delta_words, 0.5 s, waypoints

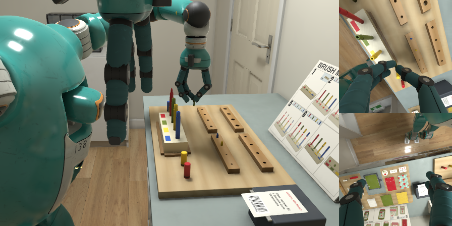R -44 120 336, 0 100 0, 4 0 100, 126, tips 0 -75 146, 12 74 147, -12 74 147. L 77 306 892, 1 100 -1, 91 -1 -41, 4, tips 0 8 144, 12 -7 144, -12 -18 147. Base. Camera 493, 1 37 93, 100 -1 0

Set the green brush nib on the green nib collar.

R right 0 tipaway 0 L left 55 up 28 away 74 tipaway 0 close 3t500498499i500503499m500501500 B500500500
